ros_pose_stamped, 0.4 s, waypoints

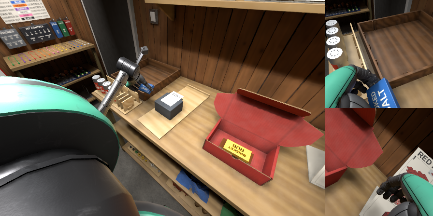R 452 -258 1008, 28 9 -96, 91 28 29, 72, tips 15 3 125, 21 90 126, 4 90 125, -12 91 122, -28 92 108. L 443 491 1023, 51 -19 -84, -6 -98 18, 81, tips 16 0 125, 21 -97 126, 4 -96 125, -14 -95 122, -27 -93 108. Base. Head 40 42. Camera 80 54 1406, 54 48 -69, 65 -76 -2
right_pose: {position: {x: 0.4519, y: -0.2581, z: 1.0081}, orientation: {x: 0.585, y: 0.797, z: 0.122, w: 0.086}}
right_gripper: {position: 0.0721}
right_thumb: {thumb_x: 0.0148, thumb_y: 0.0030, thumb_z: 0.1248}
right_index: {index_x: 0.0207, index_y: 0.0902, index_z: 0.1256}
right_middle: {middle_x: 0.0038, middle_y: 0.0902, middle_z: 0.1252}
right_ring: {ring_x: -0.0123, ring_y: 0.0909, ring_z: 0.1219}
right_little: {little_x: -0.0276, little_y: 0.0924, little_z: 0.1080}
left_pose: {position: {x: 0.4426, y: 0.4914, z: 1.0227}, orientation: {x: 0.959, y: -0.003, z: 0.266, w: 0.097}}
left_gripper: {position: 0.0810}
left_thumb: {thumb_x: 0.0158, thumb_y: -0.0004, thumb_z: 0.1255}
left_index: {index_x: 0.0210, index_y: -0.0966, index_z: 0.1263}
left_middle: {middle_x: 0.0044, middle_y: -0.0964, middle_z: 0.1254}
left_ring: {ring_x: -0.0137, ring_y: -0.0947, ring_z: 0.1221}
left_little: {little_x: -0.0271, little_y: -0.0933, little_z: 0.1077}
base: {forward: 0.0000, left: 0.0000, turn_left: 0.000}
head: {pan: 0.703, tilt: 0.737}

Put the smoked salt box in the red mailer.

right_pose: {position: {x: 0.4518, y: -0.2581, z: 1.0082}, orientation: {x: 0.585, y: 0.797, z: 0.122, w: 0.086}}
right_gripper: {position: 0.0723}
right_thumb: {thumb_x: 0.0148, thumb_y: 0.0031, thumb_z: 0.1248}
right_index: {index_x: 0.0207, index_y: 0.0899, index_z: 0.1255}
right_ring: {ring_x: -0.0123, ring_y: 0.0910, ring_z: 0.1219}
right_little: {little_x: -0.0278, little_y: 0.0918, little_z: 0.1088}
left_pose: {position: {x: 0.4240, y: 0.4142, z: 1.0059}, orientation: {x: 0.942, y: -0.262, z: 0.176, w: 0.114}}
left_gripper: {position: 0.0662}
left_thumb: {thumb_x: 0.0144, thumb_y: -0.0121, thumb_z: 0.1250}
left_index: {index_x: 0.0210, index_y: -0.0903, index_z: 0.1264}
left_middle: {middle_x: 0.0034, middle_y: -0.0914, middle_z: 0.1254}
left_ring: {ring_x: -0.0116, ring_y: -0.0927, ring_z: 0.1221}
left_little: {little_x: -0.0281, little_y: -0.0933, little_z: 0.1077}
base: {forward: 0.0001, left: 0.0000, turn_left: 0.000}
head: {pan: 0.700, tilt: 0.737}
